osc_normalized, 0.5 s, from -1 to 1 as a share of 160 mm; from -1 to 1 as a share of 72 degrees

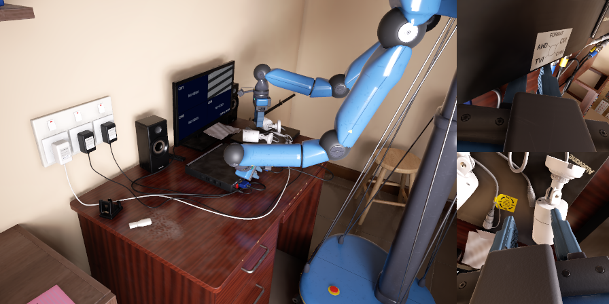R 597 -20 113, 0 0 -100, -64 77 0, 46. L 453 238 23, -1 -74 -68, -1 -68 74, 19. Base. Camera -55 1230 708, 48 -74 -48, -83 -56 3

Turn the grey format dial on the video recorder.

[0.000, 0.000, 0.000, 0.000, 0.000, 0.000, 0.02, -0.006, -0.030, 0.004, 0.533, -0.001, -0.001, 0.59, 0.000, 0.000, 0.000]
